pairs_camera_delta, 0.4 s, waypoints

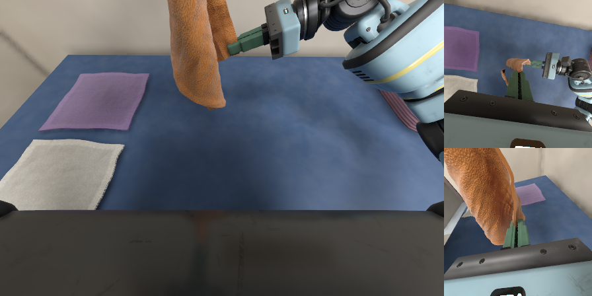R 26 -222 324, -93 14 34, 4 -89 46, 3. L -47 -288 116, 7 12 99, 99 9 -8, 3. Base. Head 0 61. Camera 375, 0 -48 -88

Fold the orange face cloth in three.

R: position x=+16 y=-11 z=-8 rotation rx=+1.0 ry=+5.9 rz=-2.4 grip=-1 | L: position x=-18 y=+0 z=+5 rotation rx=-0.4 ry=+4.6 rz=+14.1 grip=-3 | base forward=+0 left=+0 turn_left=+0.0
